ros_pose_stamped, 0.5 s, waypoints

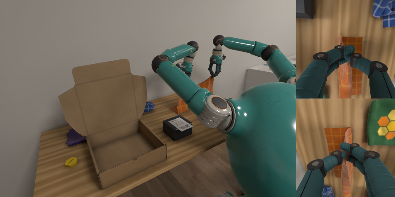R 574 -132 1008, 11 2 -99, -98 -19 -11, 0, tips 0 -3 145, 12 -2 146, -12 4 147. L 523 145 1005, 6 28 -96, 98 16 11, 0, tips 0 4 141, 12 8 141, -12 -1 145. Base. Camera -398 628 1362, 89 -25 -39, -30 -95 -9
right_pose: {position: {x: 0.5739, y: -0.1322, z: 1.0075}, orientation: {x: -0.770, y: 0.636, z: -0.036, w: 0.043}}
right_gripper: {position: 0.0000}
right_thumb: {thumb_x: 0.0000, thumb_y: -0.0035, thumb_z: 0.1449}
right_index: {index_x: 0.0115, index_y: -0.0021, index_z: 0.1457}
right_middle: {middle_x: -0.0115, middle_y: 0.0036, middle_z: 0.1470}
left_pose: {position: {x: 0.5229, y: 0.1454, z: 1.0048}, orientation: {x: -0.637, y: -0.757, z: -0.128, w: 0.069}}
left_gripper: {position: 0.0000}
left_thumb: {thumb_x: 0.0000, thumb_y: 0.0039, thumb_z: 0.1415}
left_index: {index_x: 0.0115, index_y: 0.0084, index_z: 0.1412}
left_middle: {middle_x: -0.0115, middle_y: -0.0011, middle_z: 0.1453}
base: {forward: 0.0000, left: 0.0000, turn_left: 0.000}

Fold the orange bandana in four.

right_pose: {position: {x: 0.5561, y: -0.1359, z: 0.9862}, orientation: {x: -0.770, y: 0.637, z: -0.019, w: 0.026}}
right_thumb: {thumb_x: 0.0000, thumb_y: 0.0229, thumb_z: 0.1274}
right_index: {index_x: 0.0115, index_y: -0.0209, index_z: 0.1339}
right_middle: {middle_x: -0.0115, middle_y: -0.0196, middle_z: 0.1336}
left_pose: {position: {x: 0.5047, y: 0.1427, z: 0.9836}, orientation: {x: -0.638, y: -0.758, z: -0.109, w: 0.083}}
left_thumb: {thumb_x: 0.0000, thumb_y: -0.0137, thumb_z: 0.1303}
left_index: {index_x: 0.0115, index_y: 0.0170, index_z: 0.1354}
left_middle: {middle_x: -0.0115, middle_y: 0.0176, middle_z: 0.1343}
